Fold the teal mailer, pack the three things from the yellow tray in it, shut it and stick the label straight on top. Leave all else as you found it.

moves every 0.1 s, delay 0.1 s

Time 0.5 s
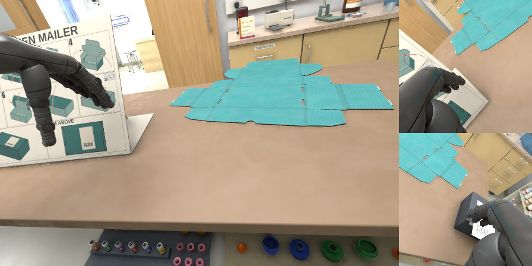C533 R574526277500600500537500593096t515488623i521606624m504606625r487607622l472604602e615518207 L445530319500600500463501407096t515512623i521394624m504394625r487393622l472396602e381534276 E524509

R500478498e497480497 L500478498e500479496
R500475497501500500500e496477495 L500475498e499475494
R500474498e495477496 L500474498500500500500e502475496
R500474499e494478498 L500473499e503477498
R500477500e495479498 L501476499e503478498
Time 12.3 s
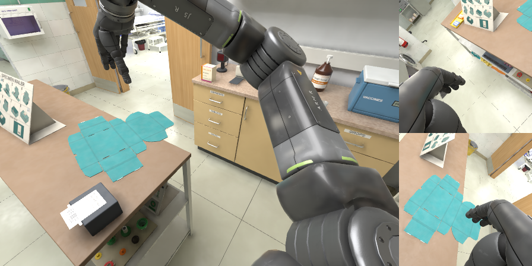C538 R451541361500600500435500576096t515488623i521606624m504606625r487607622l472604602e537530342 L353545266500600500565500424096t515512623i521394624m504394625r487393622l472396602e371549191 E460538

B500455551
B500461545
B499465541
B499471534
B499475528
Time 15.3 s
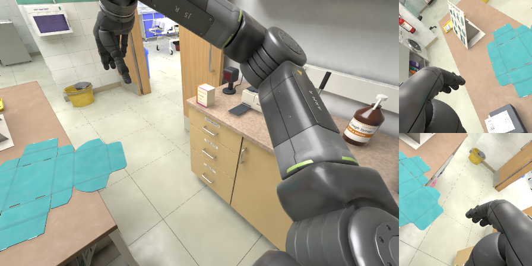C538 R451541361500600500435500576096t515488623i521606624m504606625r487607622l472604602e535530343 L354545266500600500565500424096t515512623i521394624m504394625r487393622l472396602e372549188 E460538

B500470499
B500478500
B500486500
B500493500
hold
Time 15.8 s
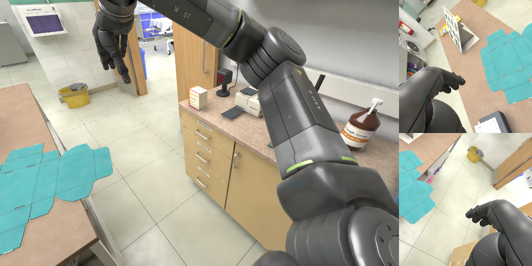C538 R451541361500600500435500576096t515488623i521606624m504606625r487607622l472604602e536530344 L353545266500600500565500424096t515512623i521394624m504394625r487393622l472396602e373549189 E460538

hold
hold
hold
hold
hold
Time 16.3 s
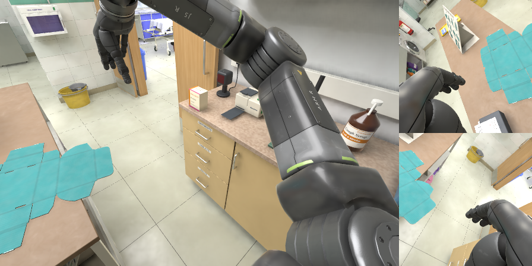C538 R451541361500600500435500576096t515488623i521606624m504606625r487607622l472604602e537530345 L354545266500600500565500424096t515512623i521394624m504394625r487393622l472396602e375549190 E460538

hold
hold
hold
B500499502
B500497508
B499495515
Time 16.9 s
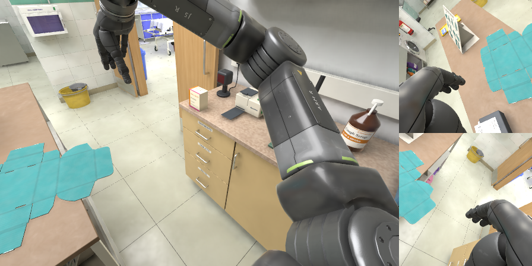C538 R451541361500600500435500576096t515488623i521606624m504606625r487607622l472604602e537530345 L354545266500600500565500424096t515512623i521394624m504394625r487393622l472396602e374549190 E460538

B499493522
B498490528
B498488534
B498486541
B498484547
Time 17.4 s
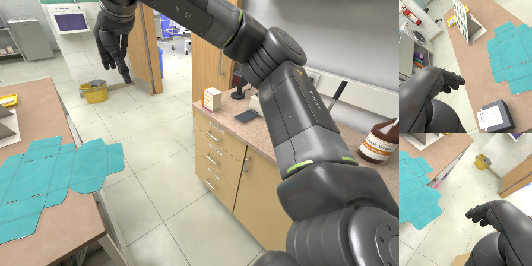C538 R451541361500600500435500576096t515488623i521606624m504606625r487607622l472604602e539530344 L354545266500600500565500424096t515512623i521394624m504394625r487393622l472396602e373549192 E460538

B498482551
B498480556
B498479562
B497477567
B497475571
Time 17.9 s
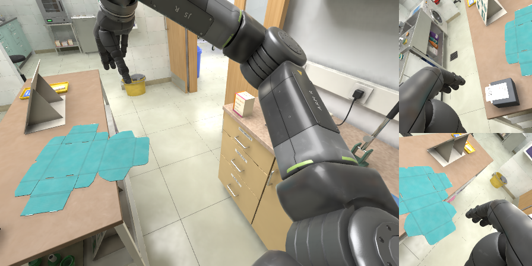C538 R451541361500600500435500576096t515488623i521606624m504606625r487607622l472604602e539530343 L354545266500600500565500424096t515512623i521394624m504394625r487393622l472396602e373549193 E460538

B497474575
B498473578
B497472581
B497472582
B497471583
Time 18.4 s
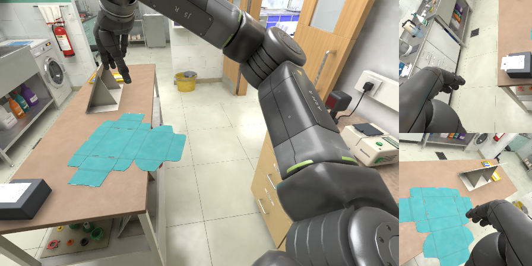C538 R451541361500600500435500576096t515488623i521606624m504606625r487607622l472604602e539530343 L354545267500600500565500424096t515512623i521394624m504394625r487393622l472396602e372549193 E460538

B498470585
B497470586
B497470586
B497471585
B498471584
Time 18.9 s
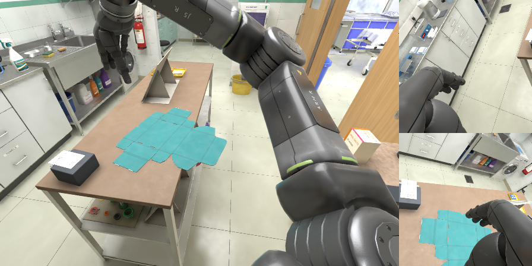C538 R451541361500600500435500576096t515488623i521606624m504606625r487607622l472604602e539530343 L354545267500600500565500424096t515512623i521394624m504394625r487393622l472396602e372549194 E460538

B498471582
B497472580
B497473577
B497474574
B498476571
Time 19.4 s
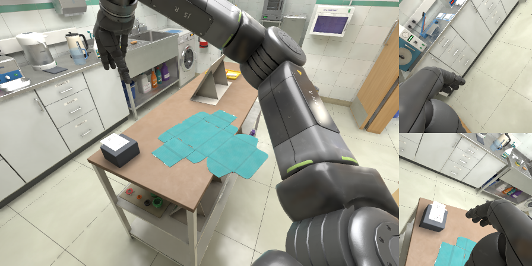C538 R451541361500600500435500576096t515488623i521606624m504606625r487607622l472604602e539530343 L354545266500600500565500424096t515512623i521394624m504394625r487393622l472396602e372549193 E460538

B498477568
B498478563
B497480558
B497482554
B498484548
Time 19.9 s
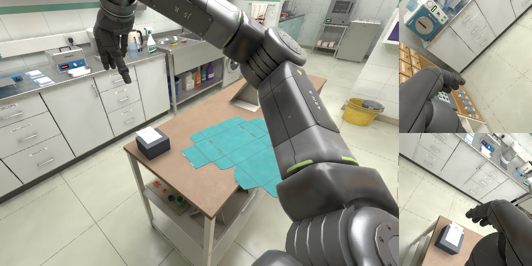C538 R451541361500600500435500576096t515488623i521606624m504606625r487607622l472604602e538530343 L354545266500600500565500424096t515512623i521394624m504394625r487393622l472396602e373549192 E460538

B498485542
B498487536
B499490529
B499492522
B499494516
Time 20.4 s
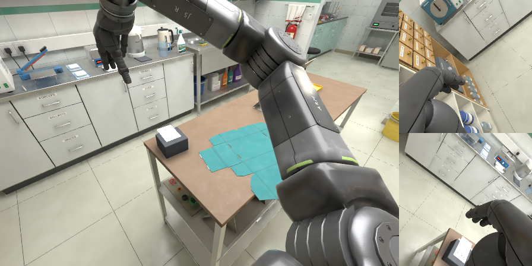C538 R451541361500600500435500576096t515488623i521606624m504606625r487607622l472604602e537530344 L354545266500600500565500424096t515512623i521394624m504394625r487393622l472396602e373549191 E460538

B499497510
B500498504
B497491500
B492479500
B487466500
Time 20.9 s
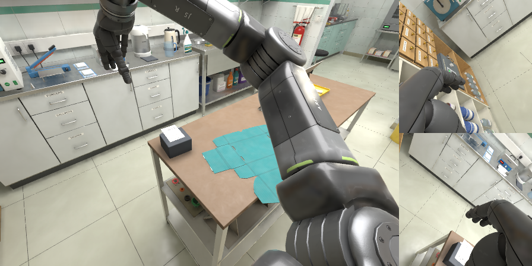C538 R451541361501600500435500576096t515488623i521606624m504606625r487607622l472604602e538530345 L354546267501600500565500424096t515512623i521394624m504394625r487393622l472396602e375549190 E460538

B483455500
B481447500
B479442500
B479442500
B480445500
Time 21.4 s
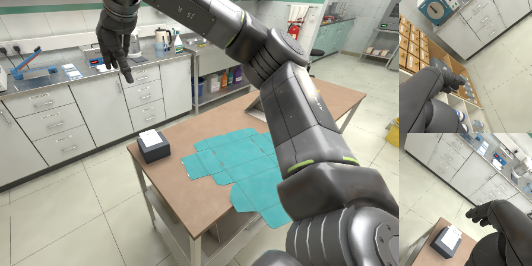C538 R452541361500600500435500576096t515488623i521606624m504606625r487607622l472604602e534530343 L354544267500600500565500424096t515512623i521394624m504394625r487393622l472396602e371549189 E460538

B482452500
B485461500
B490472500
B494485500
hold
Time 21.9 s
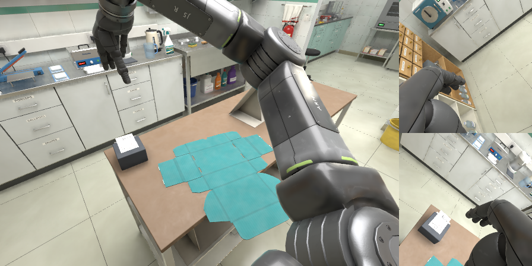C538 R450541361499600500435500576096t515488623i521606624m504606625r487607622l472604602e534530344 L353544266500600500565500424096t515512623i521394624m504394625r487393622l472396602e372549189 E460538

hold
hold
hold
hold
hold
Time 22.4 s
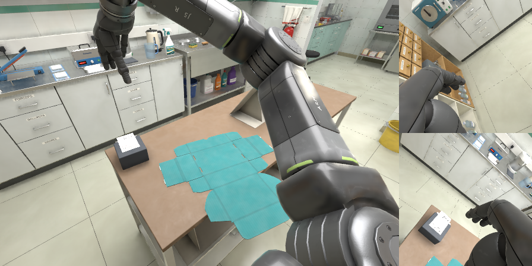C538 R451541361500600500435500576096t515488623i521606624m504606625r487607622l472604602e538530345 L354545267500600500565500424096t515512623i521394624m504394625r487393622l472396602e375549191 E460538

hold
hold
hold
hold
hold
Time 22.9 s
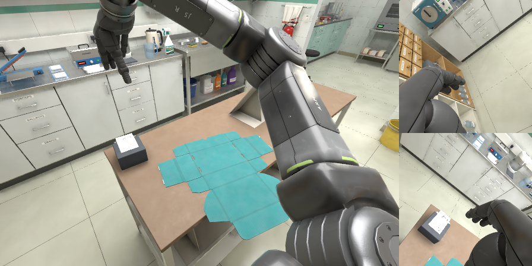C538 R451541361500600500435500576096t515488623i521606624m504606625r487607622l472604602e537530345 L354545266500600500565500424096t515512623i521394624m504394625r487393622l472396602e375549190 E460538

B500496500
B500490500
B499482500
B499475499
B499468499
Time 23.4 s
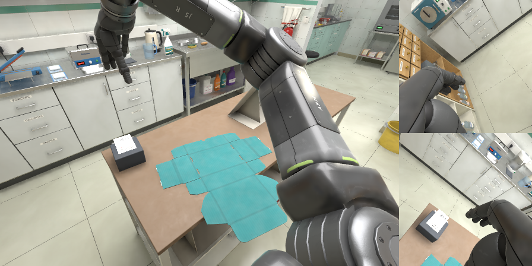C538 R452541361500600500435500576096t515488623i521606624m504606625r487607622l472604602e538530345 L354545267500600500565500424096t515512623i521394624m504394625r487393622l472396602e375549190 E460538

B499461499
B498455500
B498451500
B498446499
B498441499
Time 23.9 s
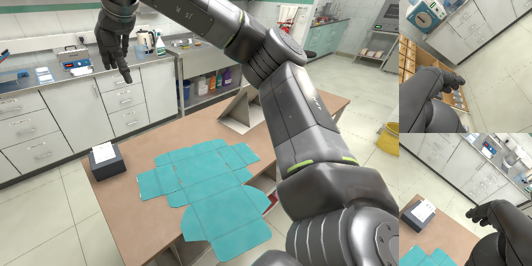C538 R451541361500600500435500576096t515488623i521606624m504606625r487607622l472604602e535530343 L354545267500600500565500424096t515512623i521394624m504394625r487393622l472396602e373549189 E460538

B497437499
B497436499
B498434498
B498432499
B497432499
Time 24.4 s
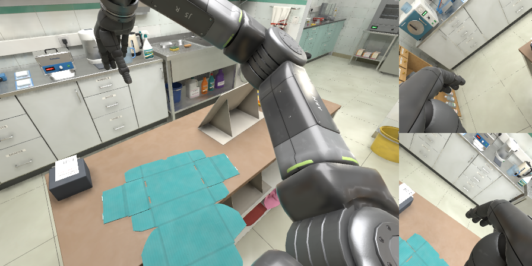C538 R451541361500600500435500576096t515488623i521606624m504606625r487607622l472604602e534530343 L354545266500600500565500424096t515512623i521394624m504394625r487393622l472396602e372549188 E460538

B497432499
B498434499
B498435499
B498439499
B498443499
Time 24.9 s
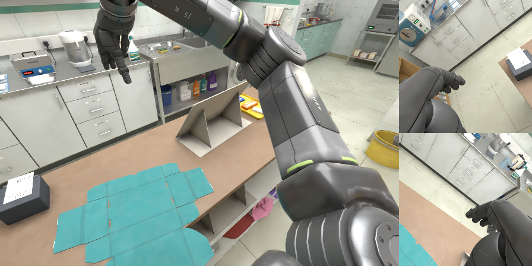C538 R451541361500600500435500576096t515488623i521606624m504606625r487607622l472604602e534530342 L354545266500600500565500424096t515512623i521394624m504394625r487393622l472396602e371549188 E460538

B498447499
B498452499
B498458499
B498464499
B499470500
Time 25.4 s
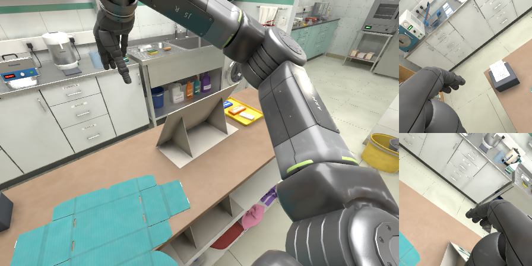C538 R451541361500600500435500576096t515488623i521606624m504606625r487607622l472604602e535530343 L354545266500600500565500424096t515512623i521394624m504394625r487393622l472396602e372549188 E460538

B499478500
B500485500
B500493500
hold
hold
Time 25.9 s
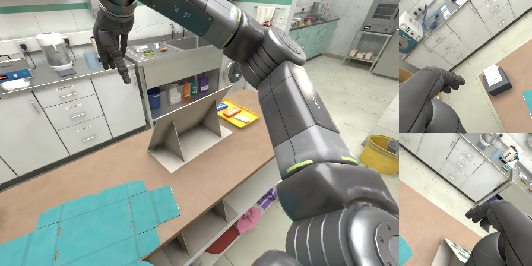C538 R451541361500600500435500576096t515488623i521606624m504606625r487607622l472604602e536530344 L353545266500600500565500424096t515512623i521394624m504394625r487393622l472396602e374549189 E460538

hold
hold
hold
hold
hold
